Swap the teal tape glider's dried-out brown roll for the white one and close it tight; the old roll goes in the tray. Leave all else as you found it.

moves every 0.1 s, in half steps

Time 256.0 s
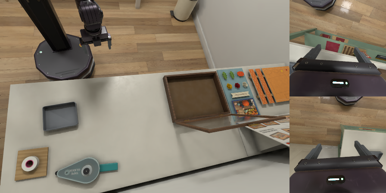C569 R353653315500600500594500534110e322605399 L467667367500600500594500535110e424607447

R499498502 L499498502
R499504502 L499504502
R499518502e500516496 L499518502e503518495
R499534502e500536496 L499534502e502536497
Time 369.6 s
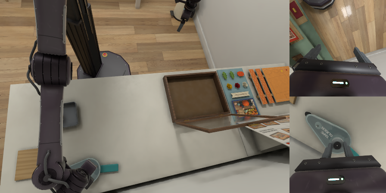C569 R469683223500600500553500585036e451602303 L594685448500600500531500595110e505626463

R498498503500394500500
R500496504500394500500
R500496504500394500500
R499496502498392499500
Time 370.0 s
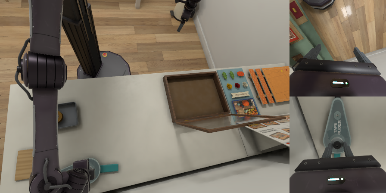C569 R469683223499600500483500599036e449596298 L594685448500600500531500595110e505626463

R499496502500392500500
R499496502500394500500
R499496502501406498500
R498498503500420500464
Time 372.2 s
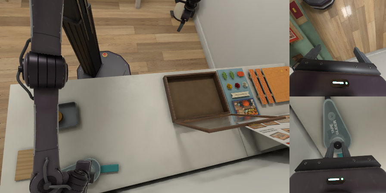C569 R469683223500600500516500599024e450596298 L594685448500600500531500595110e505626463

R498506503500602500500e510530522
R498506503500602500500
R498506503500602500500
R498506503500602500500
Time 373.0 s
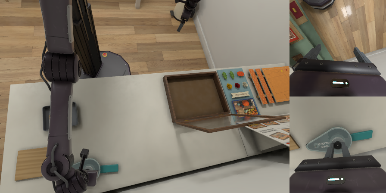C569 R469683222500600500599500486024e455608308 L594685448500600500531500595110e505626463

R499506506500602500500
R499506506500602500500
R499506506500602500500
R499506506500602500500
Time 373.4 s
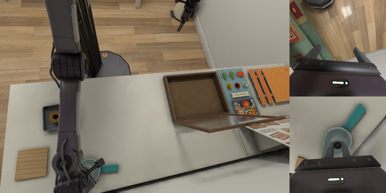C569 R468683223500600500561500421024e460610311 L594685448500600500531500595110e505626463

R499506506500602500500
R499506506500602500500
R500506507500602500500
R500506507500596500500
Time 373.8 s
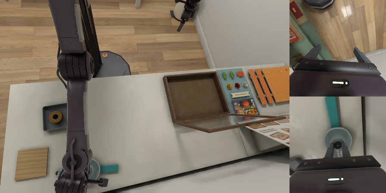C569 R468683223500600500489500401024e464609311 L594685448500600500531500595110e505626463

R501506505500574500500
R500506504500552500500
R500508504500542500500
R500508504500542500500
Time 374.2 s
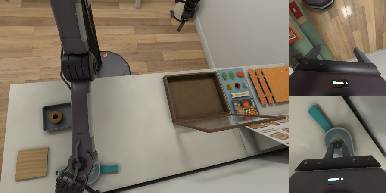C569 R468683223500600500447500415024e467608309 L594685448500600500531500595110e505626463

R499508506500542500500e505496499
R500508507500538500500
R500508504500524500500
hold
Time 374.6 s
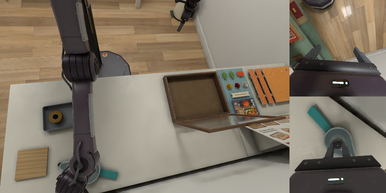C569 R468683223500600500428500431024e468607308 L594685448500600500531500595110e505625463

R500508504
hold
hold
R500502504
R500498504500502500515
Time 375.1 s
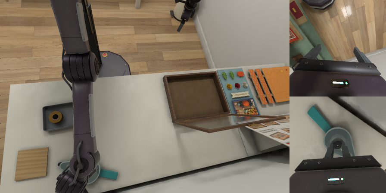C569 R468683223500600500428500431024e468607309 L594685448500600500531500595110e505625463

R500496504
hold
hold
hold
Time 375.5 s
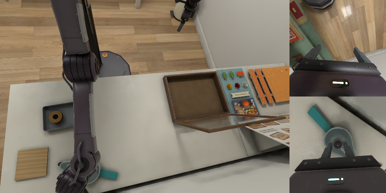C569 R468683223500600500427500431039e468607309 L594685448500600500531500595110e505625463

hold
R499496502500500500540
R499486502500500500540
R500472504500500500527
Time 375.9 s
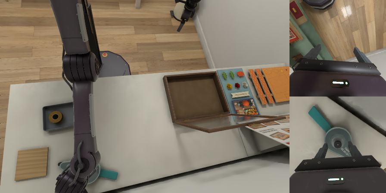C569 R468682223500600500427500432068e468607309 L594685448500600500531500595110e505625463

R498458515
R494448529
R494456548
R494470564
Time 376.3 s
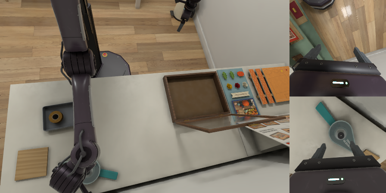C569 R468672231500600499427500431080e464613316 L594685448500600500531500595110e505625463

R495480562
R495486551
R495490535
R496494521
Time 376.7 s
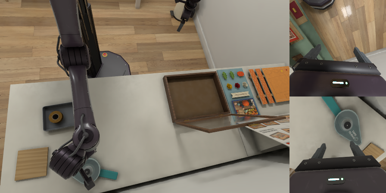C569 R467669240500600499427500431080e458619325 L594685448500600500531500595110e505625463

R498498511
R499498506
hold
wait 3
R497500501
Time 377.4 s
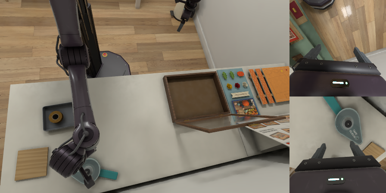C569 R467669241500600500427500432080e457619326 L594685448500600500531500595110e505625463

hold
hold
hold
hold
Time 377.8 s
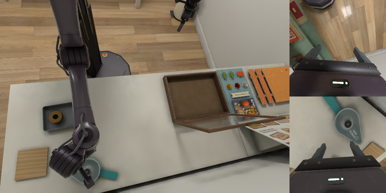C569 R467669241500600500427500431080e458619326 L594685448500600500531500595110e505625463

R499498502
hold
hold
hold
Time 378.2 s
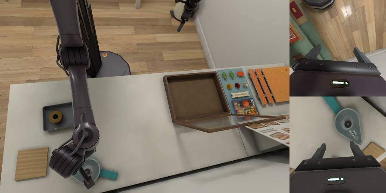C569 R467669241500600500427500431080e458619325 L594685448500600500531500595110e505625463

done
